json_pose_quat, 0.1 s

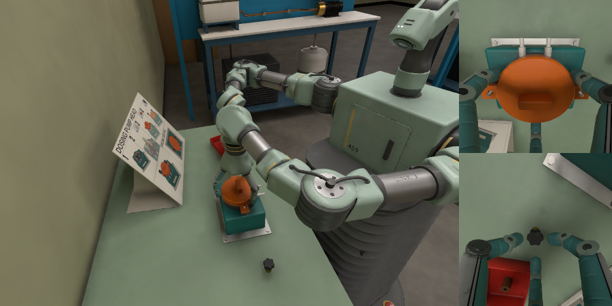R 334 -355 65, -1 0 -100, 94 -34 -1, 40, tips 0 -29 146, 24 14 147, -24 14 147. L 426 -168 117, 0 0 -100, -21 98 0, 107, tips 0 62 147, 54 -30 147, -53 -30 147. Base. Camera 679 316 669, -35 -72 -60, -88 48 -7
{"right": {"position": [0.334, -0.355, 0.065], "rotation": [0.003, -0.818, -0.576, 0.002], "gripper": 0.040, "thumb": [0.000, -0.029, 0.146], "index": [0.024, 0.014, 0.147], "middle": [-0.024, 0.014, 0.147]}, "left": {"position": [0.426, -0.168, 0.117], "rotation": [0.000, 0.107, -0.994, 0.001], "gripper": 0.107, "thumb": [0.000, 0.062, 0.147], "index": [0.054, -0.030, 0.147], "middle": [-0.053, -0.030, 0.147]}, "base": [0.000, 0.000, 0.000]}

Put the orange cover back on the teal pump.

{"right": {"position": [0.334, -0.354, 0.046], "rotation": [-0.002, -0.818, -0.576, -0.002], "gripper": 0.043, "thumb": [0.000, -0.030, 0.146], "index": [0.026, 0.015, 0.147], "middle": [-0.025, 0.015, 0.147]}, "left": {"position": [0.426, -0.169, 0.129], "rotation": [-0.001, 0.107, -0.994, 0.000], "gripper": 0.111, "thumb": [0.000, 0.065, 0.147], "index": [0.056, -0.031, 0.147], "middle": [-0.055, -0.031, 0.147]}}
